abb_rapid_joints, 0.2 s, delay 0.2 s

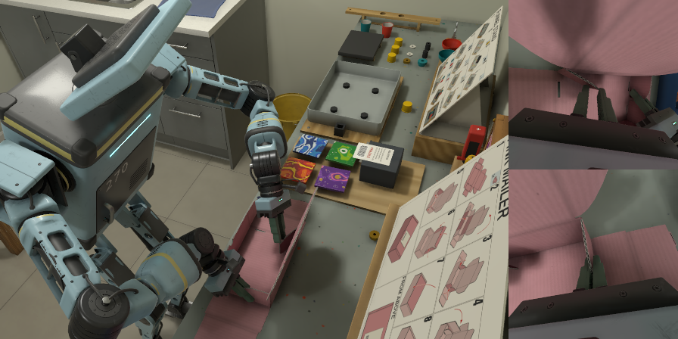R joints 100 31 -113 115 -154 73 -77, 496 -111 25, 63 2 -78, 4 -100 0, 2. L joints 76 37 -71 109 -126 60 -116, 507 67 63, 34 -46 -82, -14 -88 44, 16. Torso joints 446. Base. Camera 836 -634 1085, -35 63 -70, 91 42 -7
T_ROB_R: MoveAbsJ [99.8,30.9,-112.8,115.3,-154.4,73.1,-77.4], vmax, fine, tool0;
T_ROB_R: g_MoveTo 2.3;
T_ROB_L: MoveAbsJ [75.6,37.5,-71.0,108.7,-126.0,59.9,-116.1], vmax, fine, tool0;
T_ROB_L: g_MoveTo 16.4;
Set_torso [446.1];
Set_base [0.0,0.0,0.0];

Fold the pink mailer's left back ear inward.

T_ROB_R: MoveAbsJ [99.6,30.8,-112.9,114.9,-154.5,73.0,-77.4], vmax, fine, tool0;
T_ROB_R: g_MoveTo 0.1;
T_ROB_L: MoveAbsJ [77.5,47.0,-66.9,121.8,-106.2,71.1,-111.4], vmax, fine, tool0;
